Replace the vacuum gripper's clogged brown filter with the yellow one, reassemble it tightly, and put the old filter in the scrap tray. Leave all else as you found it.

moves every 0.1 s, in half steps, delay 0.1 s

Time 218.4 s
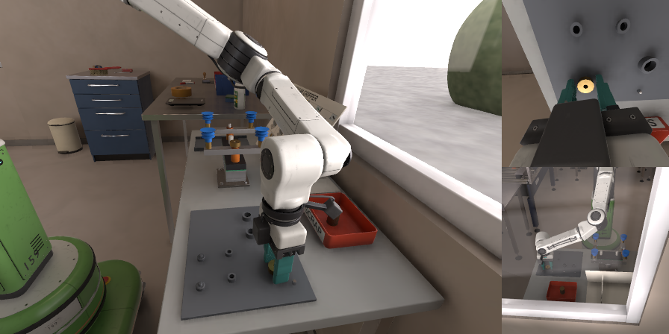C527 R517597334500600500470500595040e496507408

hold
hold
hold
hold
hold
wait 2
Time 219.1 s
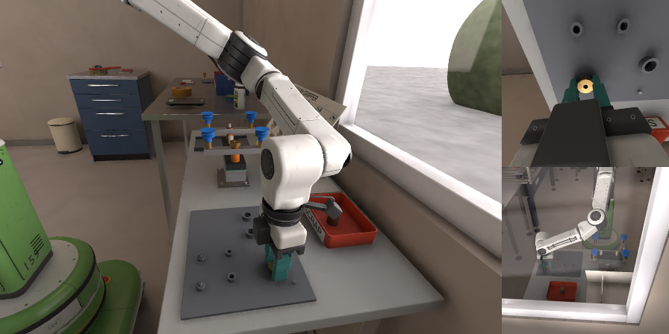C527 R517597334500600500470500595028e496507407

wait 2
R500482500500492500500
R500460500500478500500
R500428500500450500500e514472519
R500404500500424500500e517468524
R500394502500404500500e513472525
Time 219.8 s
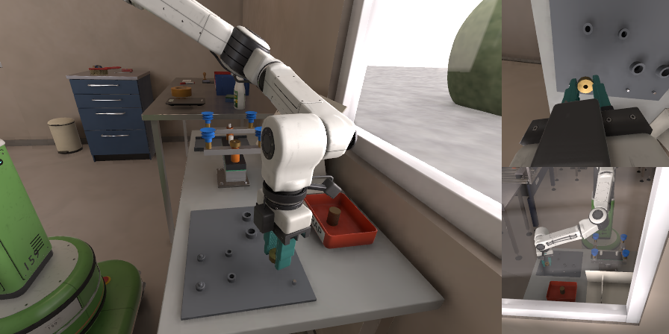C527 R517583334500600500440501580028e498502412

R499396506500396500500e509478523
R495396513500392500500e507480526
R492400525502392502500e501486531
R487408542500392502500e494492544
R484420556500392500500e488500555
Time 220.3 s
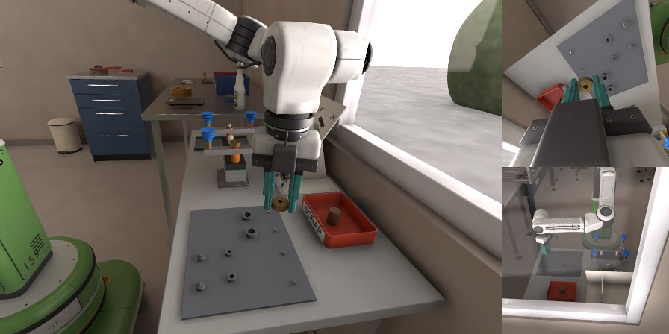C527 R515557339500600500400500496028e499498421

R480436573502392500500e478510565
R475450585502392502500e477496577
R474468592500392502500e476480591
R472482598500392500500e469478596
R470492600500392502500e458480597
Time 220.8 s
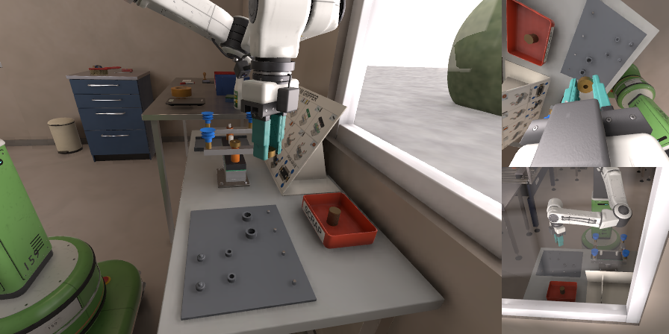C527 R509545362501600500448500414028e492496442

R470496600500392502500e447490593
R469500602500392502500e439492591
R471502602502392502500e428504587
R472500600500392502500e424492584
R470500600500392500500e415494580
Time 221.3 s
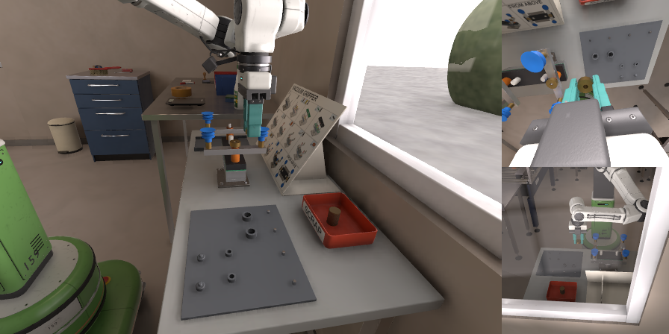C527 R501545388500600500543500410028e475494466

R472500600502392500500e405508571
R472500598500392502500e403496567
R472500600500392500500e400488562
R471498602500394500500e388504551
R470498600500394500500e382522535
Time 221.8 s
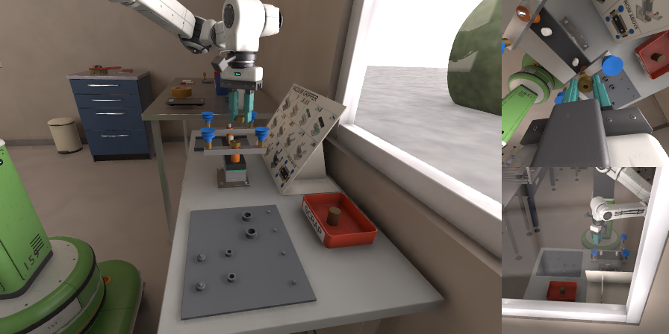C527 R494545415500600499599500486028e448494483

R470500600500394500500e385522522
R469500604502402500500e386518516
R471504606502414500500e389514510
R473526596500440500500e399512502
R477548577500464500500
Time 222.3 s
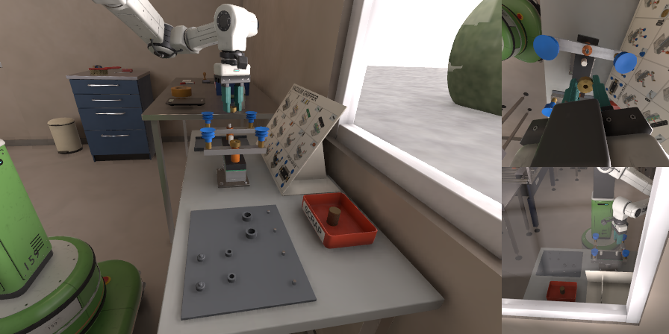C527 R486547441500600499579500562028e418499487

R486554546500484500500
R496544518
R500524502502500500500
R500508500
hold
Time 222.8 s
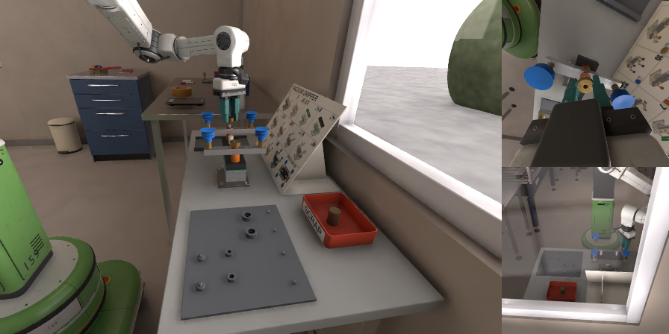C527 R484556447500600500574500567028e411502485

hold
R500502498
R500506498
R500510498
R500512500
R500514500
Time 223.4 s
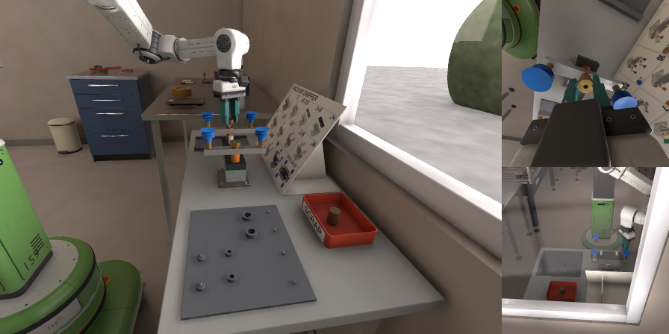C527 R484558447500600500574500567028e411503484

R500512500
R500506500
hold
hold
R500502500500544500500e505474513
R500502500500588500500
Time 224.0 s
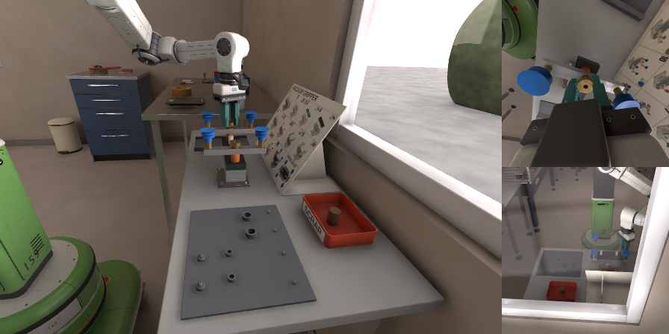C527 R484560447500600500576500565028e411502485

R500502500500606500500e516444528
R500502500500608502500
R500502500500610502500
R500502500500608500500e520448519
R500502500500608500500
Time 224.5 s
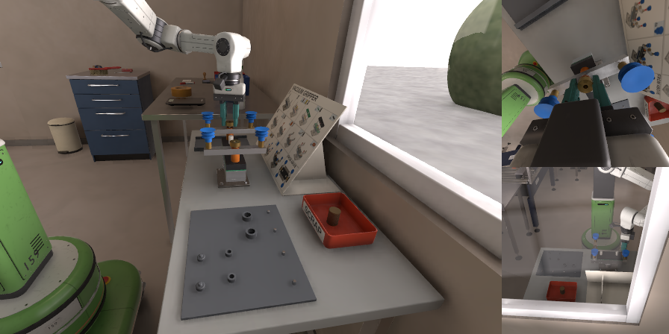C527 R484560447500600500597500475028e416488491

R500502500500608500500
R500502500502608500500e526452512
R500502500502608500500
R500502500500608500500
R500502500502608500500e516478503
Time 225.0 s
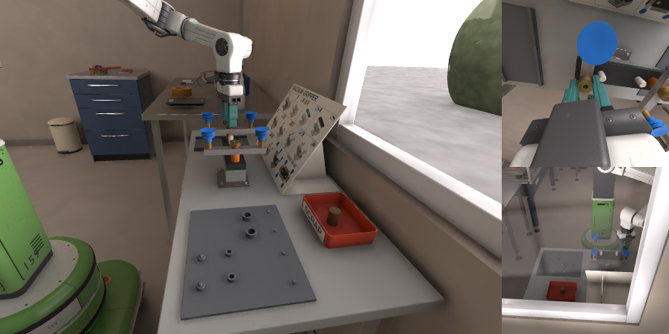C527 R484560447500600500533500406028e421476494

R500502500502608500500e510488502
R500502500500610500500e500500500
R500502500500610500500e502496500
R500502500502608500500e500502500
R500502500502608500500e502504498
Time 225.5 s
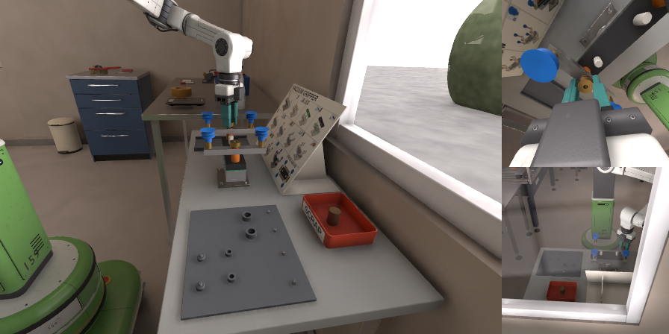C527 R484560447500600500440500420028e422475494

R500502500500608500500e498508498
R500502500500608500500e500500500
R500502500500608500500e500500500
R500502500500608500500e500500500
R500502500500608500500e504494501
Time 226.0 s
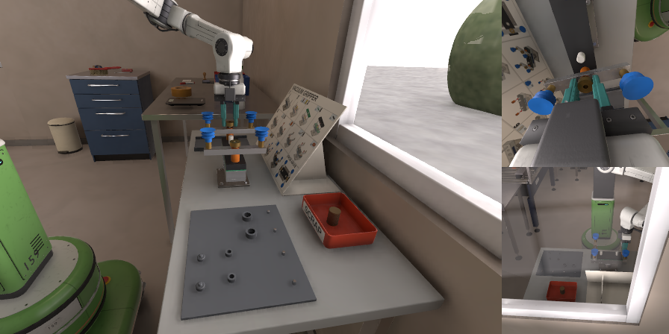C527 R484560447500600500400500506028e422475494

R500502500500608500500e500500500
R500502500500608500500e500500500
R500502500500608500500e498504500
R500502500500608500500e502502498
R500502500500608500500e500506498
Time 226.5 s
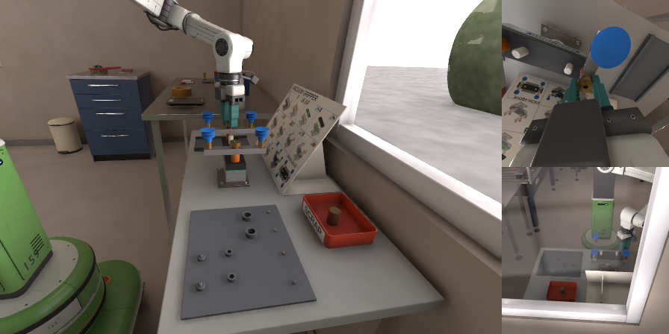C527 R484560447500600499449501586028e422474494

R500502500500602500510
R500502500500564500508
R500502500500524500500
hold
hold
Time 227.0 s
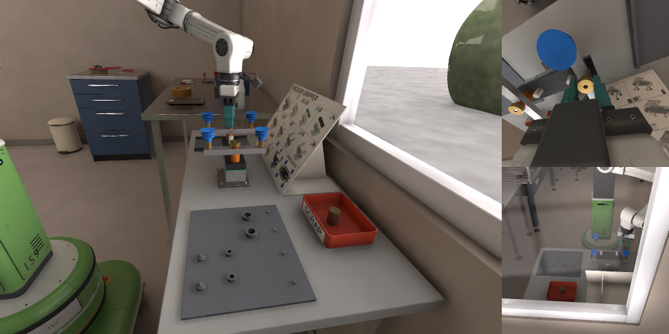C527 R484560447500600499505501600036e423473495

hold
R500500500500494500500
R500500500500458500500
R500498500500416500500
R500498498500396500500
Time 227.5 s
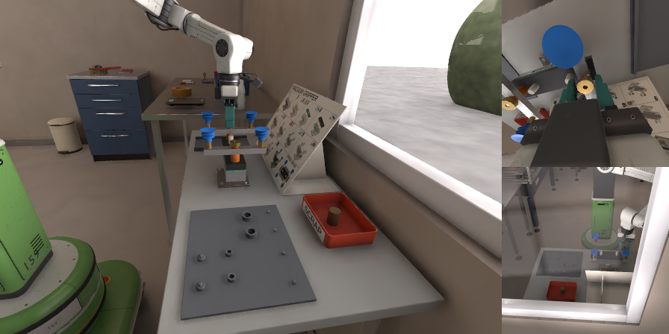C527 R484560447500600499475501597036e421476494

R498500500502392500500
R498500500502392500500
R500500500500392500500
R500500500500392500500
R500500500500392500500
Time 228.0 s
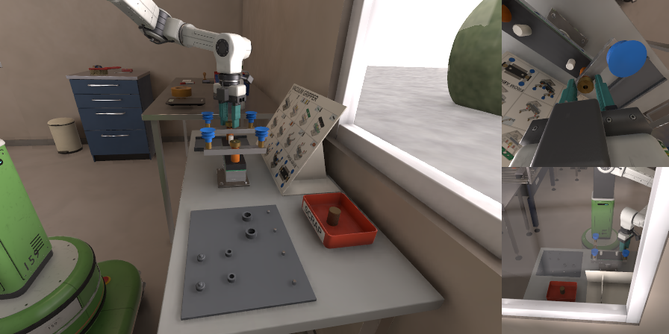C527 R484560447500600500405500533036e415488491

R500500498500394500500
R500498500500394500500
R500498500502392500500e484560472
R498500500502392500500
R500500498500392500500
